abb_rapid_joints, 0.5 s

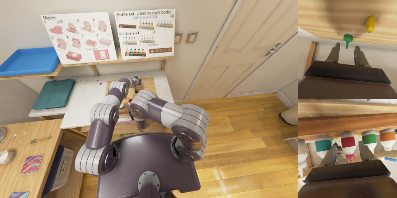R joints -52 22 67 93 33 -63 0, 401 65 106, 84 27 -47, -31 95 -1, 68. L joints -15 71 19 48 2 -8 -2, 725 10 63, 74 -20 -64, 25 97 0, 45. Torso joints 793. Base. Camera 12 -8 806, 54 -7 -84, -13 -99 0
T_ROB_R: MoveAbsJ [-51.6,21.8,66.5,93.2,33.2,-63.1,0.2], vmax, fine, tool0;
T_ROB_R: g_MoveTo 68.2;
T_ROB_L: MoveAbsJ [-15.2,70.9,19.0,47.7,2.4,-7.5,-2.0], vmax, fine, tool0;
T_ROB_L: g_MoveTo 45.0;
Set_torso [793.3];
Set_base [0.0,0.0,0.0];

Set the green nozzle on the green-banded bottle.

T_ROB_R: MoveAbsJ [-51.7,21.8,66.5,93.2,33.3,-63.2,0.2], vmax, fine, tool0;
T_ROB_L: MoveAbsJ [-15.3,86.6,8.0,37.6,8.4,-2.5,-8.0], vmax, fine, tool0;
Set_base [-0.1,-0.1,0.0];
